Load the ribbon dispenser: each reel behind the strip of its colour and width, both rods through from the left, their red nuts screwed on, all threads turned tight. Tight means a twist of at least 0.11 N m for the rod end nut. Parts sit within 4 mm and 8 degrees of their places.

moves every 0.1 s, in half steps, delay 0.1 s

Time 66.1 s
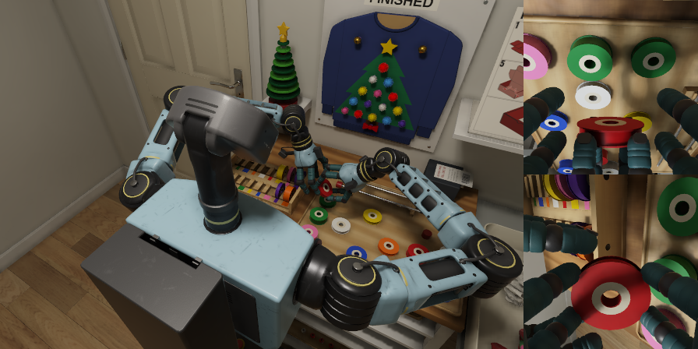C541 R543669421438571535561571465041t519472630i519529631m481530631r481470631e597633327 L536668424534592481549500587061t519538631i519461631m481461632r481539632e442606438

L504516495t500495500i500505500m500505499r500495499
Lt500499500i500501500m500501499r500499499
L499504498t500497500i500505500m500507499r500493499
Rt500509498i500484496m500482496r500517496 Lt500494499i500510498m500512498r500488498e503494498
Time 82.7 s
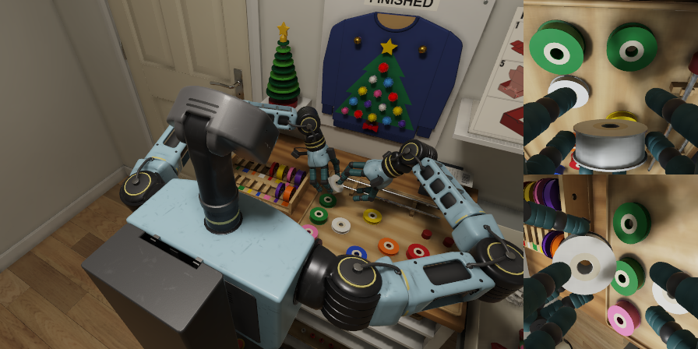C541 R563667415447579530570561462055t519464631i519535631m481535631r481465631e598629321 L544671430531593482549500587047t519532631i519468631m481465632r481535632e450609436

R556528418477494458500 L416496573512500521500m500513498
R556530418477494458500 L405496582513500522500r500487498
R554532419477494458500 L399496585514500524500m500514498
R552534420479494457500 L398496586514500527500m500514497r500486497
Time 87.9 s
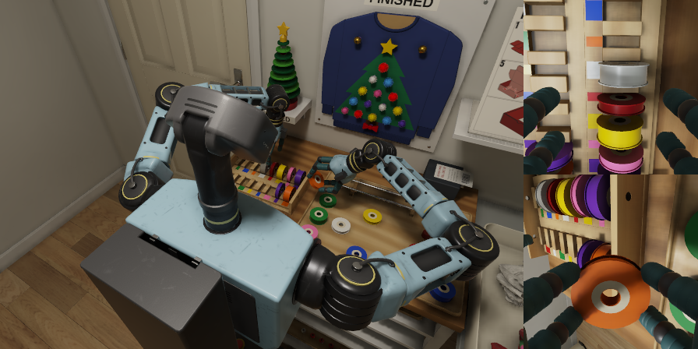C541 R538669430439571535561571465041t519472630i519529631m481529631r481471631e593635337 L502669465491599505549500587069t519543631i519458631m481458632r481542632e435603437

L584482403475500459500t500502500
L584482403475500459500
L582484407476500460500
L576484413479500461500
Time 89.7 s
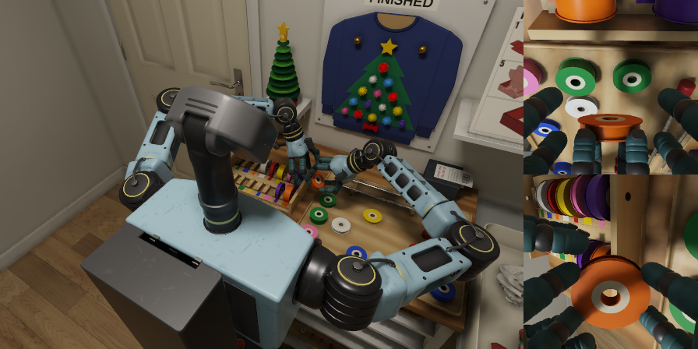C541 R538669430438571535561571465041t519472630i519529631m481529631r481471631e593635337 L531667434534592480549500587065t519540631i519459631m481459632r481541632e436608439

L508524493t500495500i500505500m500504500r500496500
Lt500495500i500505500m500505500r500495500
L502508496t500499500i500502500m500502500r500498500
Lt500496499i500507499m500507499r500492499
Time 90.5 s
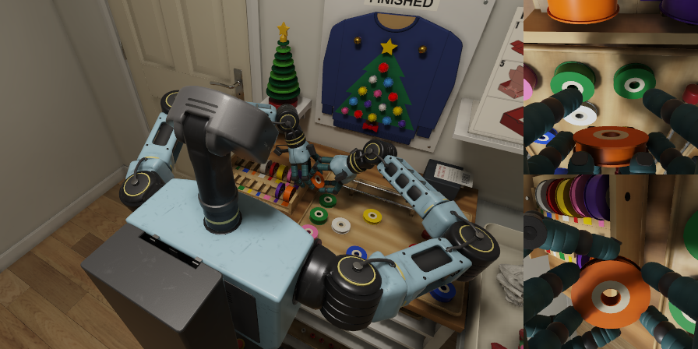C541 R539669430438571535561571465042t519471631i519529631m481530631r481471631e593635337 L532671433534592480549500587038t519529630i519474630m481465631r481535631e438610439

Rt500495500i500504500m500504500r500495500 Li500491502m500504500
Rt500490500i500509500m500509500r500490500 Lt500504501m500505500r500495500
Rt500492500i500509500m500509500r500492500 Lr500494500
Ri500506500m500506500r500495500 Lm500507500r500493500
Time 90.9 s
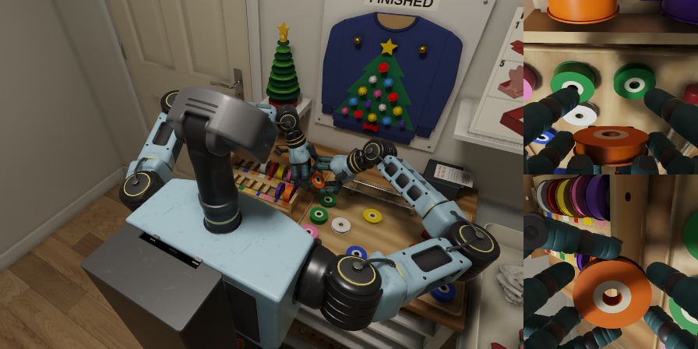C541 R539669430438571535561571465052t519466631i519534631m481535631r481466631e593635337 L532671433534592480549500587045t519531631i519470631m481464631r481536631e438610439

Ri500502500m500501500
Lm500508499r500492499
R501496497t499503500i500497500m500496500r500503500 Lr500491499
R509486492t499505500i500493500m500494500r500507500 Lm500509499
R520474486t500503500i500497500m500497500r500503500 Lm500509499r500490499
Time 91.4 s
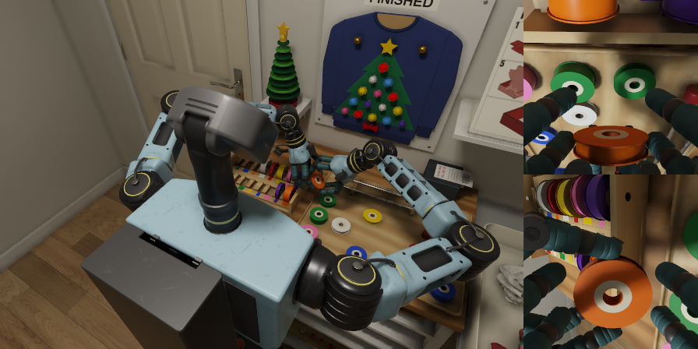C541 R539669430438571535561571465060t519462631i519538631m481538631r481462631e593635337 L532671433534592480549500587047t519532631i519468631m481465632r481535632e438610439

R528464481t500506500i500491499m500491499r500509499 Lm500510499
R530464475t500499500i500501500m500501500r500499500 L496500500m500511498r500489498
R518476471496498493500m500502500e509476483 L485498509r500488498
R500490465491498485500e507470489 L472498524502500503500m500512498
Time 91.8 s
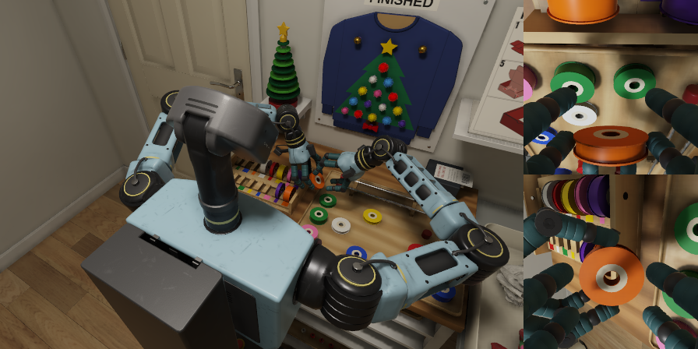C541 R544663426439571535562570465053t519465631i519534631m481534631r481466631e595633333 L532671434534592480549500587047t519532631i519468631m481465631r481535631e437610439

R482508457485500474500e503472498 L455498541505500509500r500487498e477492500
R468522449482500466500 L439498557507500512500m500513498
R459530443480500463500 L424498571508500514500r500486498
R455536440479500461500 L413498580510500517500m500514498
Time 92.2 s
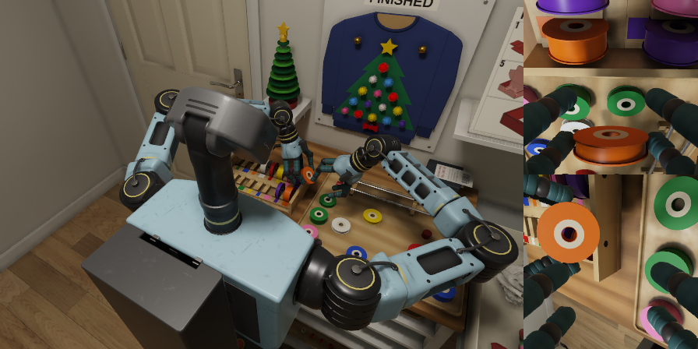C541 R541665419450582529571558460056t519464630i519536631m481536631r481465631e596629332 L525671441530594483549500587047t519532631i519468631m481465631r481535631e433609439

R455536440476500460500 L408498585510500517500r500485497
R456536442476500460500 L408498587511500519500m500515497
R457538444476500460500 L408498587511500519500r500484497
R460540445479498461500 L408498587511500519500m500516497r500484497
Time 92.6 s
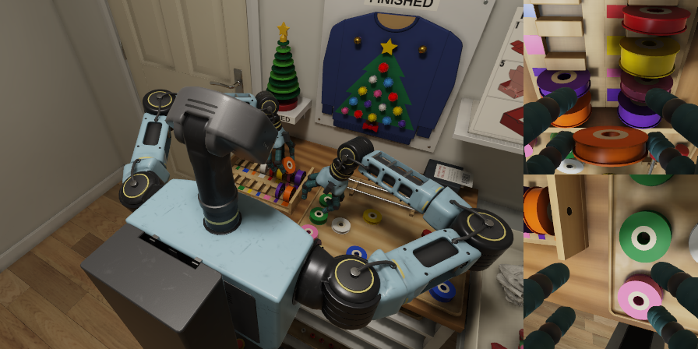C541 R533673408473595516583531453056t519464630i519536631m481536631r481464631e594624338 L507671457520597489549500587047t519532631i519468631m481465631r481535631e424609439

R465544449480498463500 L408498587511500519500r500483497
R470546450480500466500 L407500586510500520500m500517497e482494497
R478544459482500469500 L413504580510500520500r500482497
R483538468486500476500 L419510571510500517500m500518497r500482496
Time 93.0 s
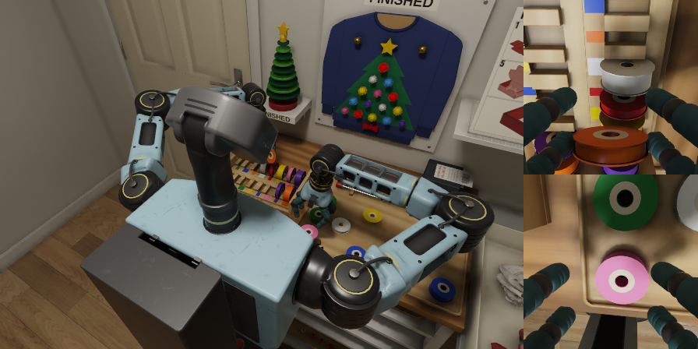C541 R529680401491599505587510451056t519464630i519536631m481536631r481464631e591623345 L493671471511599494549500587047t519532631i519468631m481465631r481535631e420609439

R490524480491500485500 L437522554509500515500
L454528537507500512500m500519497r500481496
L474524518505500509500r500481496
L488512507m500520496r500480496
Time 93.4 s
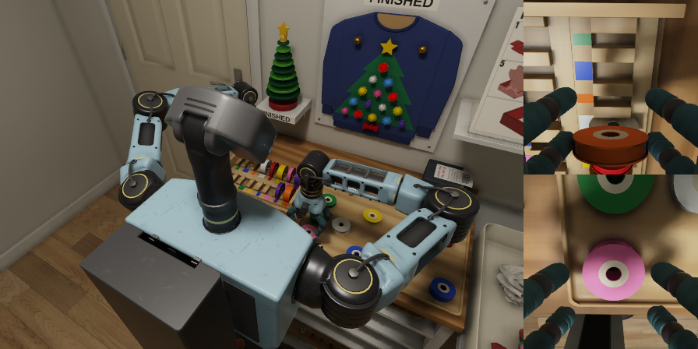C541 R527684398500600500587500451056t519464630i519536631m481536631r481464631e587623350 L483675480503600498549501587047t519532631i519468631m481465631r481534631e418609439

hold
Lm500521496r500479496
hold
Lm500522496
Lr500478495
R501500497 Lm500523495
R502500496 L502498496r500477495
L504498495
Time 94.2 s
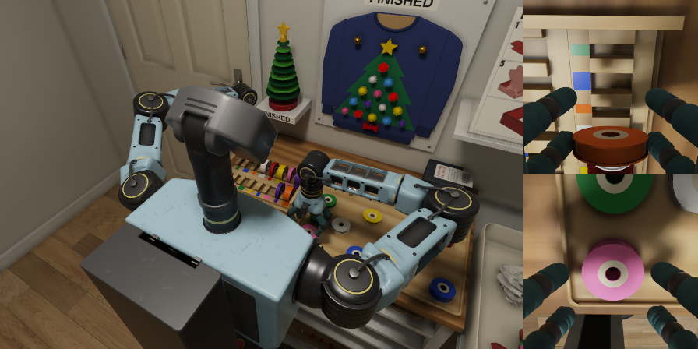C541 R527684398500600500587500451056t519464630i519536631m481536631r481464631e587623351 L482676481501600499549500587047t519532631i519468631m481465631r481534631e418610439

Lm500524495
Lr500476495
Lm500525494
Lr500475494
hold
R501508497 L499504498m500526494r500474494
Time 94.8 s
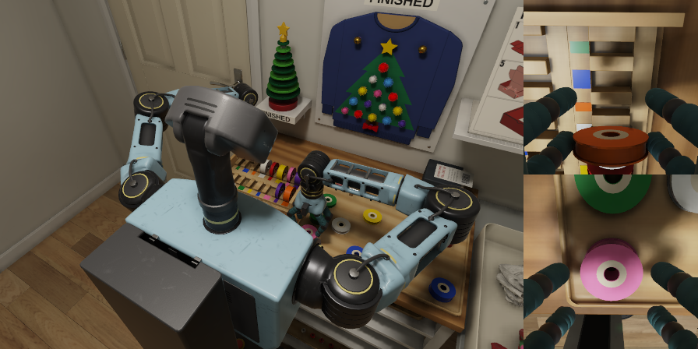C541 R527684397500600500587500451056t519464630i519536631m481536631r481464631e587623350 L483676480501600499549500587047t519532631i519468631m481466631r481534631e419610439

R502524499 L499516498
R503538501 L499526498
R503542501 L499532498m500527493r500473493
R502542499t500505500i500495500m500495500r500505500 L499532498
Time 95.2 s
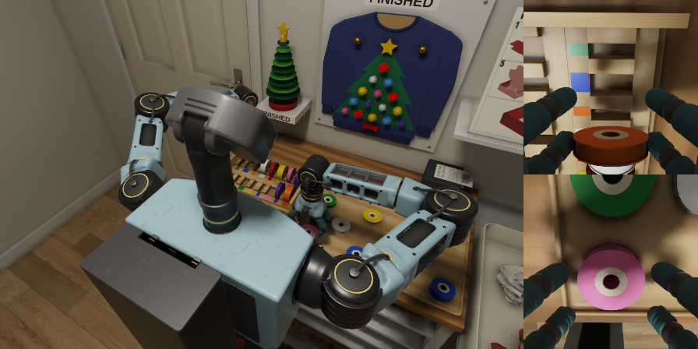C541 R528688398500600500587500451056t519464630i519536631m481536631r481464631e587624350 L482679481501600499549500587047t519532631i519468631m481466631r481534631e419610439

R501540497 L498528497r500472493
R501532497t500505500i500495500m500495500r500505500 L498520497m500528493
Rt500505500i500495500m500495500r500505500 L498514497
Rt500502500 L497508499m500529492r500471493
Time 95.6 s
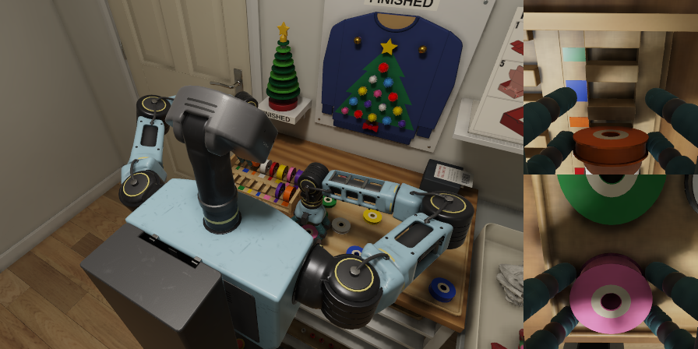C541 R528695398500600500587500451046t519469631i519531631m481532631r481469631e587628351 L482684481501600499549500587047t519532631i519468631m481466631r481534631e419613440

Rt500507499i500488498m500488498r500512498 L494506501
Rt500512498i500479495m500479495r500521495 L494504501502498503500r500470492
Rt500514496i500477493m500477493r500523493 L499502498507498512500m500530492
Rr500523493 L509502492514500524500
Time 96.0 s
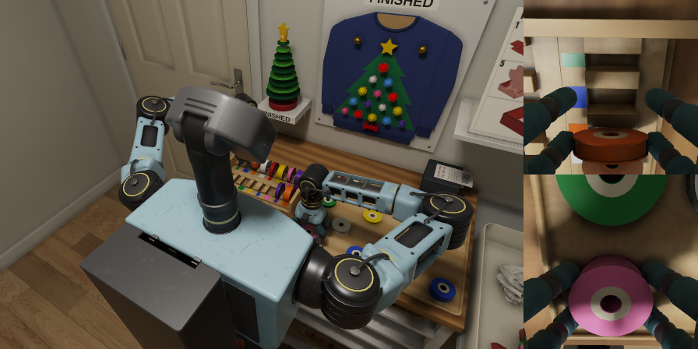C541 R528695398500600500587500451042t519471631i519529631m481530631r481470631e587628351 L481685481500600499548500588047t519532631i519468631m481466631r481534631e419613440

Rt500513497 L519504489521500536500r500469492
Ri500479494 L522508487524500544500t500513500i500487500m500519496r500481496
L522508487525500546500t500515500i500485500m500514498r500486498
L518508487521500536500i500487500m500512499r500488499
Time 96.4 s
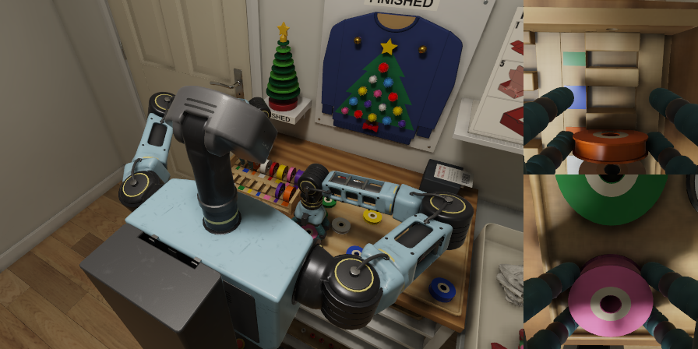C541 R528695398500600500587500451042t519471630i519529631m481529631r481471631e587628351 L484686480480597510548500588059t519538631i519463631m481466631r481534631e427611440

R499500498 L509506492513500522500m500510499r500490499
Lm500507499r500492499
L500500496502500503500m500505500r500495500
R499494498 Lm500503500r500497500
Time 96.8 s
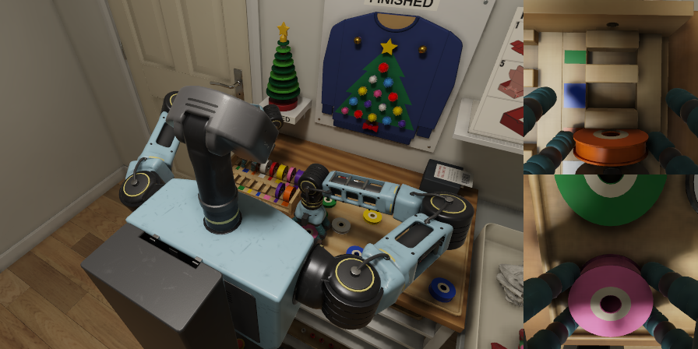C541 R528695398500600500587500451042t519471630i519529631m481529631r481471631e587628351 L485687479468593518548500588077t519547631i519454631m481465631r481535632e437610439

R499480498501500502500 L499500498m500501500r500499500
R500466500502500503500 Lm500499500r500501500
R500456500504500507500 Lm500497500r500503500
R500450504507500512500e516480479 Lm500495500r500505500
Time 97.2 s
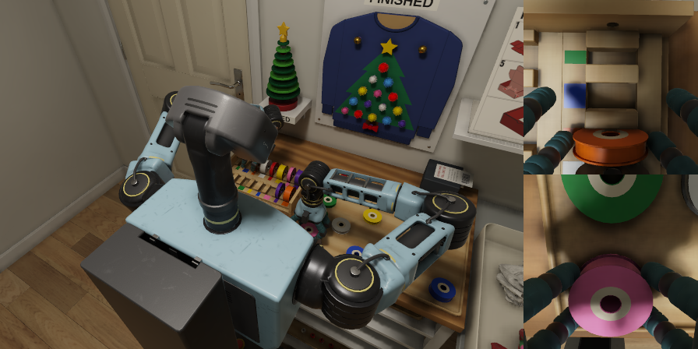C541 R528691398498600501587502451042t519471630i519529631m481529631r481471631e588626350 L485687479467593518548500588077t519547631i519454631m481463632r481537632e437611439

R501444509510500517500e518480471 Lm500492500r500507500e504500500
R502444520513500522500 L501486497m500492500r500508500
R501450532514500524500 L501466497m500494499r500507499
R502456546515500526500 L501446497498500497500
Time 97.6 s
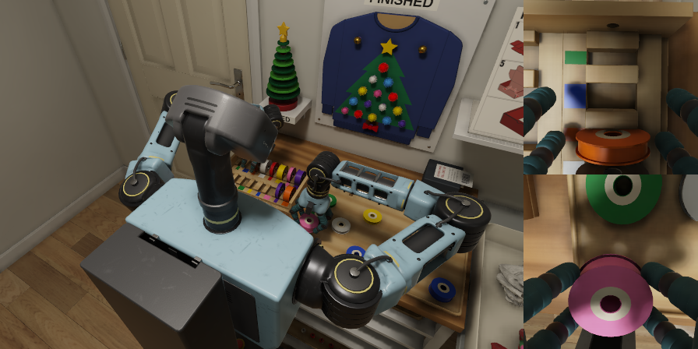C541 R528683400489599507586513451042t519471630i519529631m481529631r481471631e590624346 L485686479467593518548500588077t519547631i519454631m481456632r481544632e437610439

R500462556516500528500 L498434497493500488500
R500468563516500528500 L501430490488500479500m500499500
R499474568516500528500 L509430476484500470500
R496478572516500528500 L520440455481500465500t500497500i500503500m500505500r500496500
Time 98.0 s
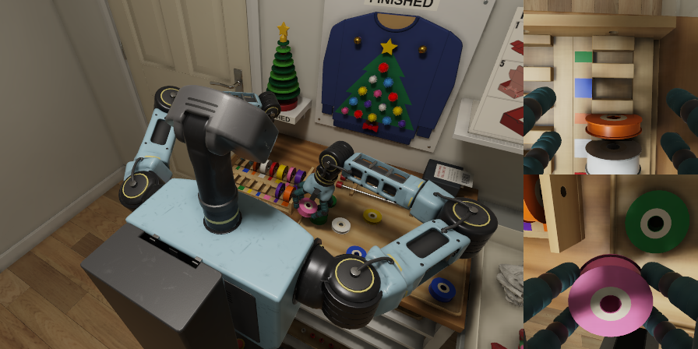C541 R528676410473595515583531453042t519471630i519529631m481529631r481471631e592625343 L486676478475596514548500588077t519547631i519454631m481454631r481547631e433606439

R495480573516500528500 L531456435479500461500t500494500i500509500m500511500r500490500e450488495
R491482571516500528500 L541468420476500460500t500498500i500503500m500503500r500496500
R487482568516500528500 L545476411476502460500t500501500i500499500m500497500r500501500
R478484562516502528500 L547480407476500460500m500495500r500504500
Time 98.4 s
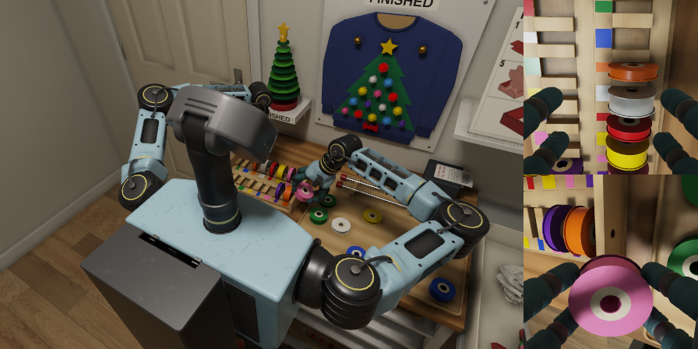C541 R526673423458588523577548457042t519471630i519529631m481529631r481471631e590628345 L492669467497600502548500587068t519543631i519458631m481459631r481541631e424604438

R464486554515502526500 L549480406475500459500
R458490543514502524500 L547482407476500460500
R454492537513500522500 L544484413478500462500
R459492529512500521500 L538488424481500467500
